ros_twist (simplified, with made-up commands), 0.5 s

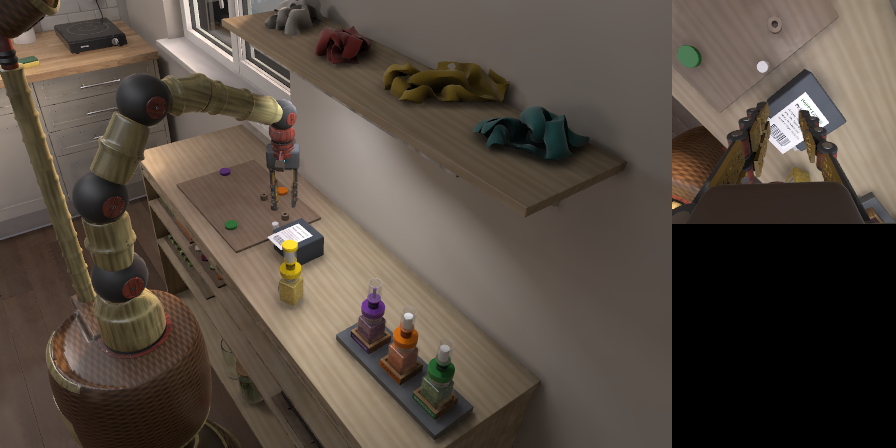R 555 83 172, 0 -1 -100, 80 -60 0, 37. Base. Camera -174 -1080 1112, 50 63 -60, 79 -61 2

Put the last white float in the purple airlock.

twist: {linear: {x: 0.009, y: 0.112, z: -0.098}, angular: {x: -0.01, y: 0.00, z: 0.16}}
gripper: {position: 0.037}
cmd_vel: {linear: {x: 0.000, y: 0.000}, angular: {z: 0.000}}
